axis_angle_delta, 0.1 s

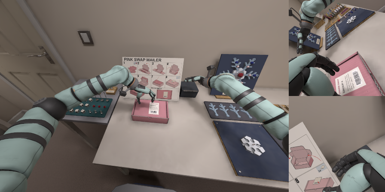R 707 -200 177, 29 88 -38, 83 -43 -36, 33, tips 12 17 105, 17 62 105, 3 62 105. L 538 43 140, -8 -9 -99, -23 97 -7, 60, tips 13 -3 104, 18 -75 105, 4 -76 105. Base. Camera 178 8 541, 71 8 -70, 10 -99 -2

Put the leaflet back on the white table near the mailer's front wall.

right position: 0.0 0.0 0.0; gripper: 3.2; thumb: 0.0 0.1 0.0; middle: 0.0 0.0 0.0
left position: 0.6 1.7 0.5; rotation: -0.42 0.43 0.80 9.1; gripper: 4.0; thumb: 0.0 -1.0 0.0; index: 0.0 1.2 0.0; middle: 0.0 1.2 0.0
base: 0.0 0.0 0.0
